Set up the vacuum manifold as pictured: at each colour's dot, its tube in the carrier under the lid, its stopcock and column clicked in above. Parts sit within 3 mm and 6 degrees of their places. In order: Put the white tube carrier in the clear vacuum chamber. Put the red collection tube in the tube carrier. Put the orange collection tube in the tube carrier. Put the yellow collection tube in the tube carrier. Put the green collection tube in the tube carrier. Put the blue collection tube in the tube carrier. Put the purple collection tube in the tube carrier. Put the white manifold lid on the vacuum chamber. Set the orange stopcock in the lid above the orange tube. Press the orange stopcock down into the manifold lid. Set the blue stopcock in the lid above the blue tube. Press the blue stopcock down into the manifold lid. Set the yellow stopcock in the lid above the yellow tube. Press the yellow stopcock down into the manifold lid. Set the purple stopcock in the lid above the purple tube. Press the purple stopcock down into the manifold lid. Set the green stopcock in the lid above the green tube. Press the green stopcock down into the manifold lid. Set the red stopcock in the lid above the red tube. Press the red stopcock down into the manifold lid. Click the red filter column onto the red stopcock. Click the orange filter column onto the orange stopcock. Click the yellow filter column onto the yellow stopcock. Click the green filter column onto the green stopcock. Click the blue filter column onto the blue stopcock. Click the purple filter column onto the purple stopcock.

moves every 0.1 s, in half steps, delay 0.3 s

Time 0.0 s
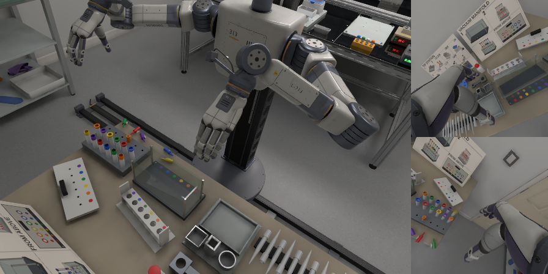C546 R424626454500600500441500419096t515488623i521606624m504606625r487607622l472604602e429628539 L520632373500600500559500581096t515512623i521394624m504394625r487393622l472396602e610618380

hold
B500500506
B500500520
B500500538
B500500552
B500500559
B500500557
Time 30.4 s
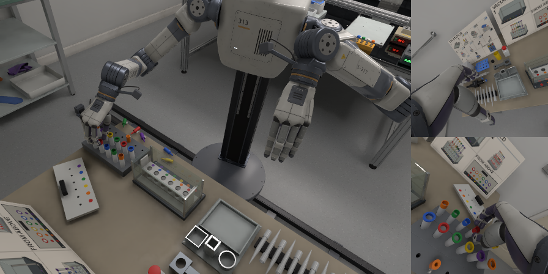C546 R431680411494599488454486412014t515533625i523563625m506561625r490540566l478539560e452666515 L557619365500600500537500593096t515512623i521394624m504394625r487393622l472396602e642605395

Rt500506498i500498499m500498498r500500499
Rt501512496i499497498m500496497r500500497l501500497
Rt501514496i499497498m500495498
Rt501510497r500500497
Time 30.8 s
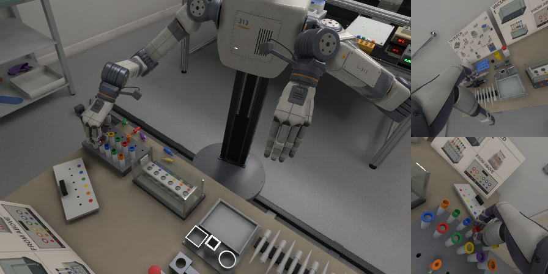C546 R431680411494599488454486412010t515534625i524560626m506559626r490540566l478539560e452666516 L557619365500600500537500593096t515512623i521394624m504394625r487393622l472396602e642605395

Rr500500497l501500497
Ri499495499
Rr500500497
Rr500500497l500500498
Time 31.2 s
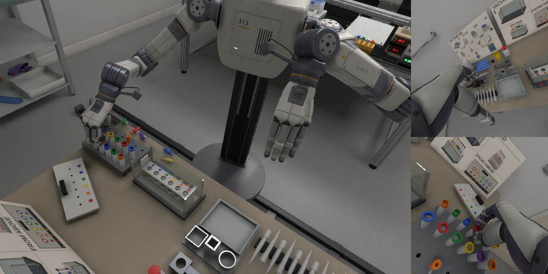C546 R431680411494599488454486412008t515537624i523561625m506559625r490540563l479539557e452666516 L557619365500600500537500593096t515512623i521394624m504394625r487393622l472396602e642605395

Rl500500498
Rt501510497i499495498r499501497l500501498
R500492500m500495498
R500476500i499494498l500501499
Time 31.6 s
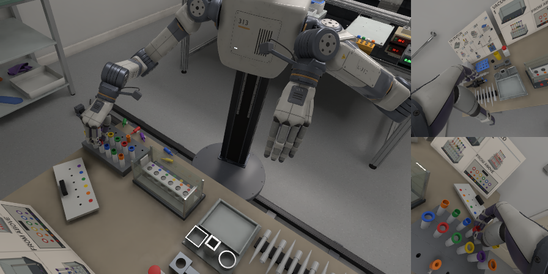C546 R431680411494599488454486412008t515536624i523561625m506558625r491540559l479539554e452666516 L557619365500600500537500593096t515512623i521394624m504394625r487393622l472396602e642605395

R500462500r500501499l500501499
R500458500t501511496
R500468500m499494498r500502499l500501499
R500484500
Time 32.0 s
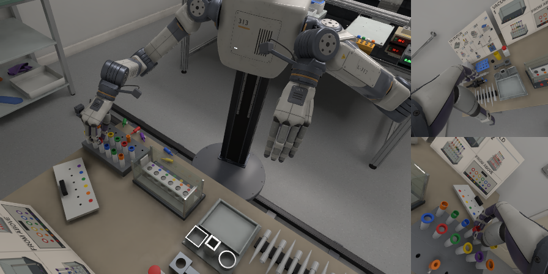C546 R431677411494599488454486412008t515536624i523560625m506558625r490541557l479540552e451666515 L557619365500600500537500593096t515512623i521394624m504394625r487393622l472396602e642605395

hold
Rt501512496
hold
R500496500
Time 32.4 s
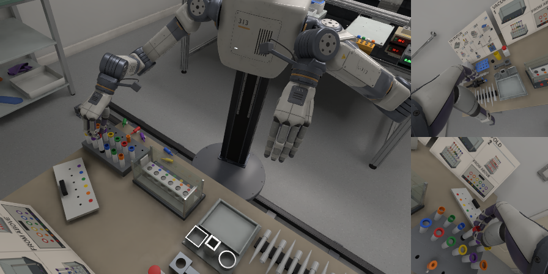C546 R431672411494599488454486412007t515537624i523560625m506557625r490543556l478542551e450664513 L557619365500600500537500593096t515512623i521394624m504394625r487393622l472396602e642605395

R504474496
R513446491500504500500
R534424481500514500500
R557418467500522500500
R578428454500526500500
R589444447500528498500
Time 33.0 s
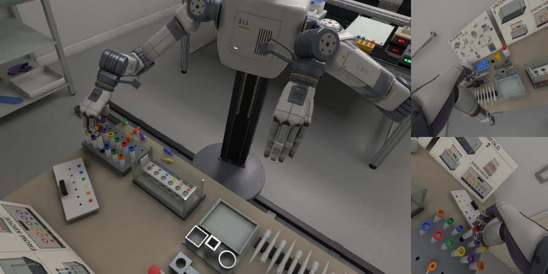C546 R432667411494599488454486412007t515537624i523560625m506557625r490543556l478542551e449662511 L557618365500600500537500593096t515512623i521394624m504394625r487393622l472396602e642605395

R597460444500528498500
R599470442500528500500
R601480440500528500500
R601488438500528498500
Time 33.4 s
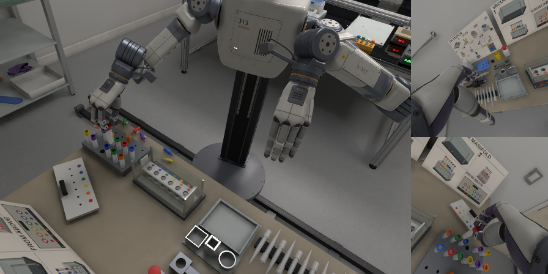C546 R446653402492599488439486422007t515537624i523560625m506557625r490543556l478542551e452660491 L557619365500600500537500593096t515512623i521394624m504394625r487393622l472396602e642605395

R599496440500526498500
R595500444498526500500e617506421
R595506444498526500500e648516430
R601514442500526500500e651506440
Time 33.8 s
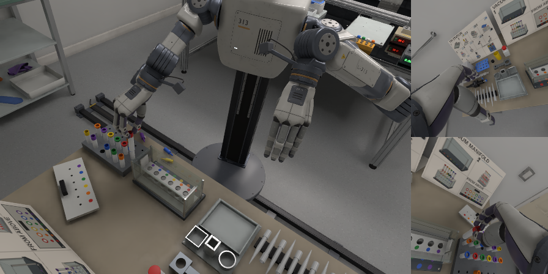C546 R466648390491599490425486435007t515537624i523560625m506557625r490543556l478542551e464658469 L557618365500600500537500593096t515512623i521394624m504394625r487393622l472396602e642605395

R601520440500526500500e622484452
R601526440500526500500e598472458
R586542449498520500500e557472469
R570558460498512500500e520478480
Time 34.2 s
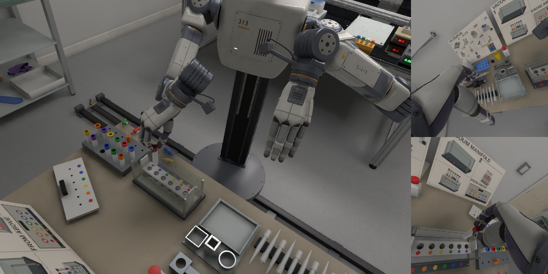C546 R485649378490599491414487450007t515537624i523560625m506557625r490543556l478542551e490658455 L557618365500600500537500593096t515512623i521394624m504394625r487393622l472396602e642605395

R542564475498506500500e493490493
R517558489e482500503
R500538498500500498500e481506507
R498516502
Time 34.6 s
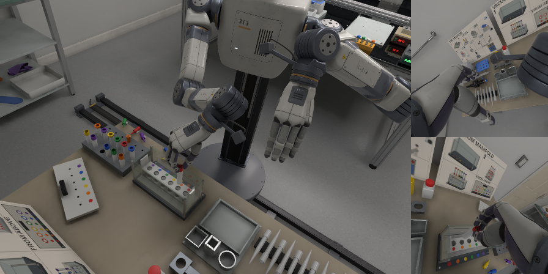C546 R503657368488599492408486463007t515537624i523560625m506557625r490543556l478542551e503653448 L557619365500600500537500593096t515512623i521394624m504394625r487393622l472396602e642605395

Ri499493498
R500500500
hold
R500500502
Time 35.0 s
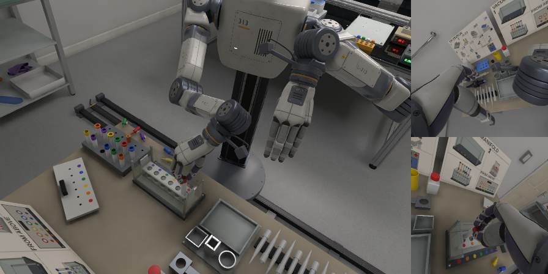C546 R505665366489599492408486464007t515537624i523560625m506557625r490543556l478542551e500653448 L557619365500600500537500593096t515512623i521394624m504394625r487393622l472396602e642605395

R504500504e492498501
R505500506500498500500e488498501
R503504506e486498501
R502508504e488500501
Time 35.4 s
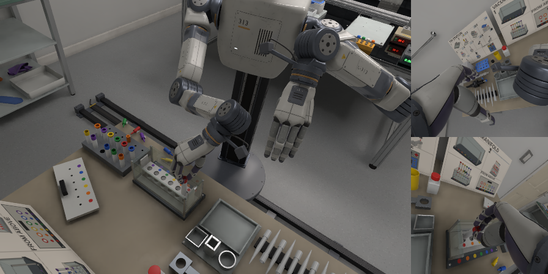C546 R505665366489599492408487464007t515537624i524560625m506557625r490543556l478542551e500653448 L557619365500600500537500593096t515512623i521394624m504394625r487393622l472396602e642605395

R502510502e488498501
R502510500e488496499
R500512500e488496499
R498512500e488496501
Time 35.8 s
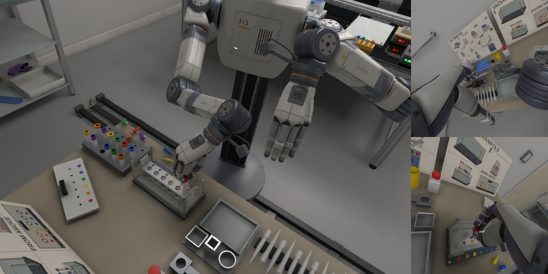C546 R505666368489599492408487463007t515537624i524560625m506557625r490543556l478542551e498653449 L557619365500600500537500593096t515512623i521394624m504394625r487393622l472396602e642605395

R500512500500500498500e488496501
R500512500e490496499
R500514500e490498499
R500512500e490496499
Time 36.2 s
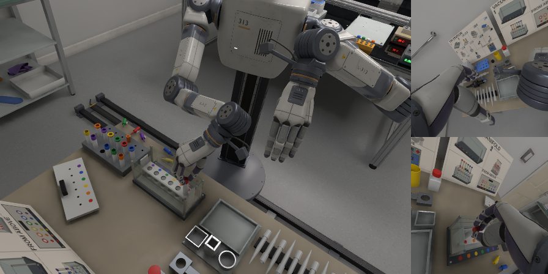C546 R506668368489599492408487463007t515537624i524560625m506557625r490543556l478542551e495653449 L557618365500600500537500593096t515512623i521394624m504394625r487393622l472396602e642605395

R500510500e490496499
R500510500e490496499
R500512500e490496499
R500512500e490494499
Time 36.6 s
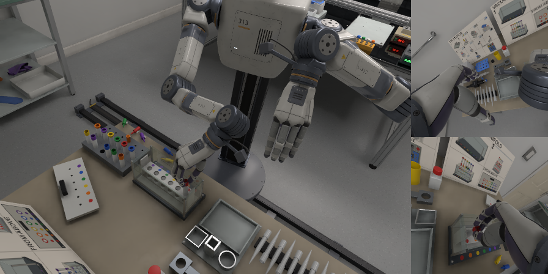C546 R506671368489599492408487463007t515537624i524560625m506557625r490543556l478542551e493652449 L557619365500600500537500593096t515512623i521394624m504394625r487393622l472396602e642605395

R500512500e490494499
R500512500t500511496i499493497m501496498e490494499
R500512500e490496499
R500512500e492496499
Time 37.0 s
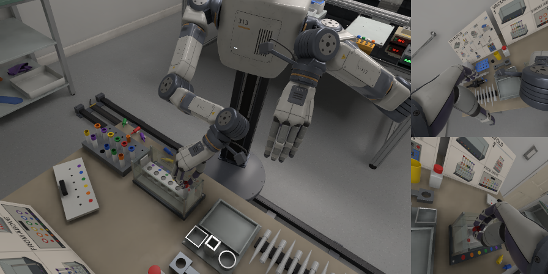C546 R506673368490599492408487463007t515537624i524560625m506557625r490543556l478542551e491651449 L557618365500600500537500593096t515512623i521394624m504394625r487393622l472396602e642605395

R500512500
R498508500
R500506500
R500502500
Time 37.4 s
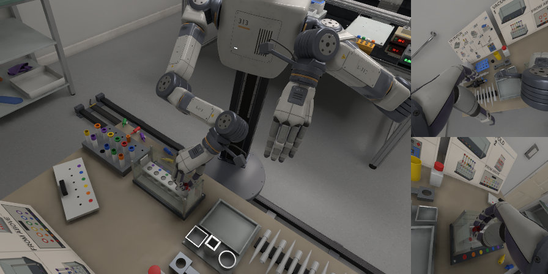C546 R506676368490599492408487463007t515536624i524559624m507557625r490543556l478542551e489650449 L557619365500600500537500593096t515512623i521394624m504394625r487393622l472396602e642605395

hold
hold
Rt501507498i499496499m500497499
Rt500501500i500499500m500499500
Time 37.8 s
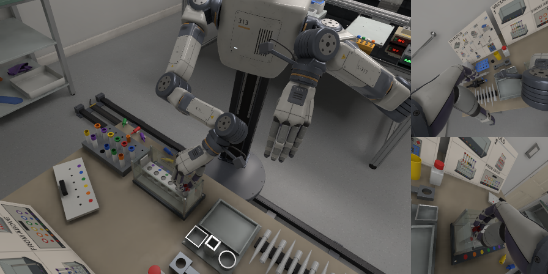C546 R506677368490599492408487463007t515536624i524559624m507558625r490543556l478542551e489650449 L557619365500600500537500593096t515512623i521394624m504394625r487393622l472396602e642605395

Rt500498500i500502500m500502500
R500496500t500497500i500503500m500503500
R500486500
R500476500
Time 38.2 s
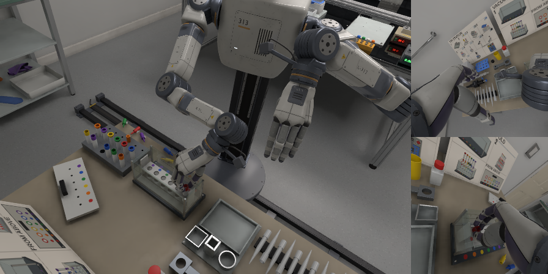C546 R506677368490599492408487463009t515535624i524560625m507558625r490543556l478542551e489650449 L557619365500600500537500593096t515512623i521394624m504394625r487393622l472396602e642605395

R500468500t500498500i500499500m500502500r500499502l500499501
R500468500r500499504l500499503
R500480500r500497505l501497504
R500492500i500501501r500499506l501499505
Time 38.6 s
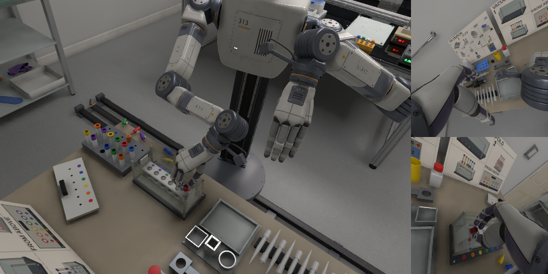C546 R506674368490599492408487463014t515533624i524563625m507561625r490543556l478542551e489649448 L557619365500600500537500593096t515512623i521394624m504394625r487393622l472396602e642605395

hold
Rr500501503l500500503
Rr500500502
R492492505500496500500t501494500i500505500m499506500r500500502l500500502
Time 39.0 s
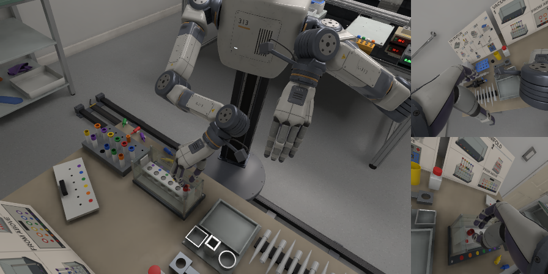C546 R506670368490599492408487463016t514531624i524562625m507562625r490540562l479539556e489648447 L557619365500600500537500593096t515512623i521394624m504394625r487393622l472396602e642605395

R475476514500490500500
R448470526502476500500t500495500r500500501
R425474536502456498500m500502500e391508553
R408486545504440498500e369510580
R404492550504434498500e368506598
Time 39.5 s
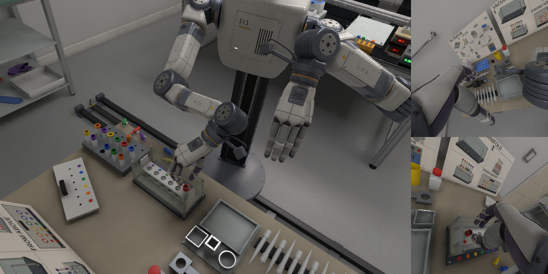C546 R504668369490599492409487460024t515527624i524566626m506566625r490541565l478539559e486648448 L557619365500600500537500593096t515512623i521394624m504394625r487393622l472396602e642605395

R406498550504434498500e381500607
R406504550504434498500e388490615
R406508548504436500500
R404512548502434500500
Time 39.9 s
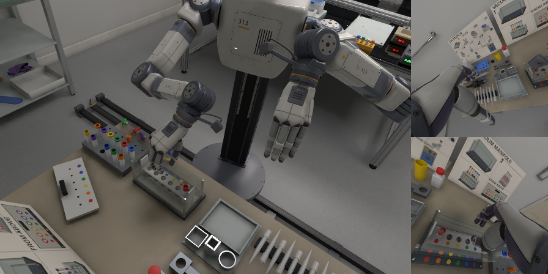C546 R487664377494599491429489430028t515525624i524568626m506568625r490541566l478539559e463649462 L557619365500600500537500593096t515512623i521394624m504394625r487393622l472396602e642605395

R404520548502434498500
R406526548504436498500
R421532540502448500500
R442536527500470500500
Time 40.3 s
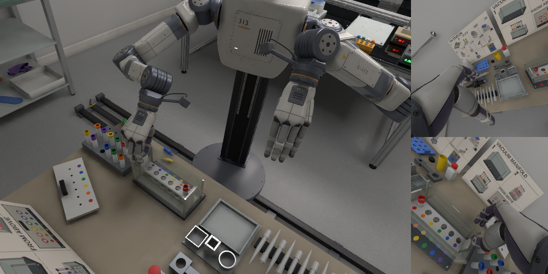C546 R469666387497600492467491406028t515525624i524568626m506568625r490541566l478539559e443646485 L557619365500600500537500593096t515512623i521394624m504394625r487393622l472396602e642605395

R467530515500488500500
R485516507
hold
R500502500
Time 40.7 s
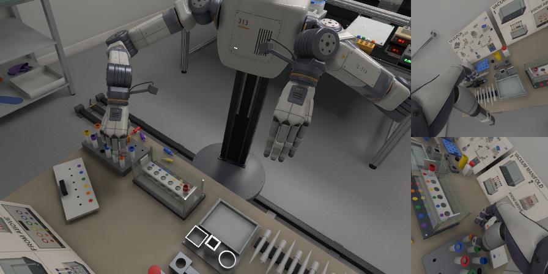C546 R453672396500600493502493400028t515525624i524568626m506568625r490541566l478539559e435641502 L557618365500600500537500593096t515512623i521394624m504394625r487393622l472396602e642605395

hold
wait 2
R498516500500498498500t500505500i500494500m500495500
R498530500
R498534502t500505500i500494500m500495500
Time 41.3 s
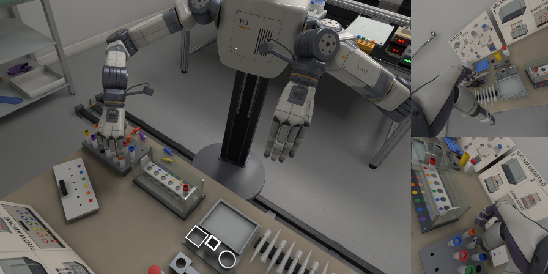C546 R451674397500600493503493400028t515525624i524568626m506568625r490541566l478539559e435641504 L557619365500600500537500593096t515512623i521394624m504394625r487393622l472396602e642605395

R500526500t500504500i499494500m500495500
R500516500t500503500i500494500m500495500
Rt500504500i500494500m500495500
Rt500504500i500493499m500495500
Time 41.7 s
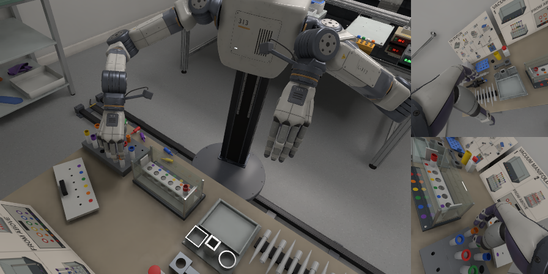C546 R451678397501600493504493400018t515530624i524562626m506564625r490541566l478539559e435642504 L557619365500600500537500593096t515512623i521394624m504394625r487393622l472396602e642605395

Rt500499500i500493499m500499500
Rt500505499i499497499m500498499
Rt501511496i498497498m500497497r500500497l501500498
Ri499499499m500497498
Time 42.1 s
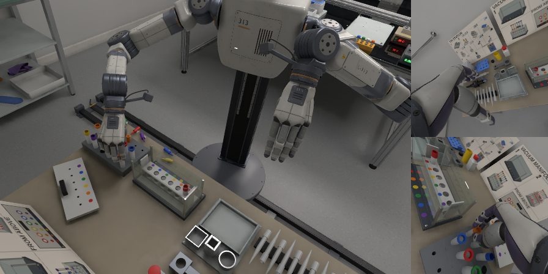C546 R451680397501600493504493400010t515532625i524556626m506559626r490541566l478539559e436643505 L557619365500600500537500593096t515512623i521394624m504394625r487393622l472396602e642605395

Ri499496498m500495498r500500497l501500497
Rt501509498i499494498r500500497
Rt501508498r500500497l500500498
Rr500500497l500500498
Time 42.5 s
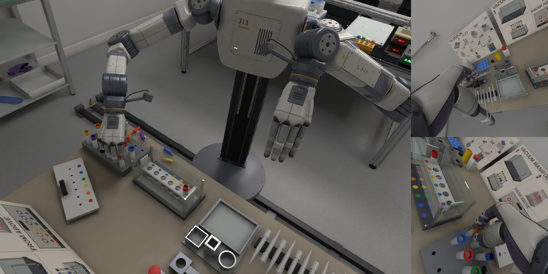C546 R451680397501600493504493400008t515534624i524555626m506559625r490541564l479539558e436643505 L557619365500600500537500593096t515512623i521394624m504394625r487393622l472396602e642605395

hold
Rt500510497r500501497l500501498
R500490500
R500470500r500501497l500501498
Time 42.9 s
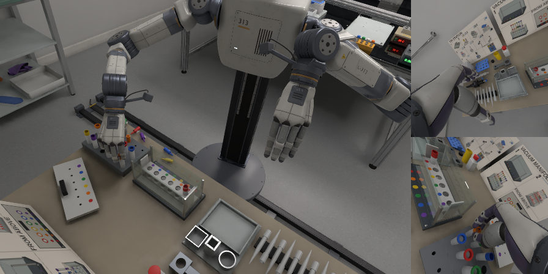C546 R451680397501600493504493400008t515534624i524555625m506558625r490540560l479539555e436643505 L557619365500600500537500593096t515512623i521394624m504394625r487393622l472396602e642605395

R502442498
R506418497r499501498l500501498
R519406492
R536406483t501511497r499502499l500501499
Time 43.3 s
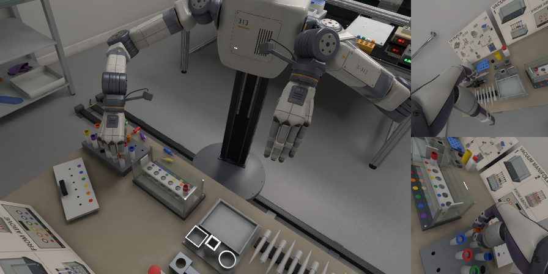C546 R451678397500600493504493400008t515534624i524554625m506558625r490541558l479540553e435642504 L557619365500600500537500593096t515512623i521394624m504394625r487393622l472396602e642605395

R556416473m500494498
R573430464500500500500
R586450457e522488424
R592466453m499494497
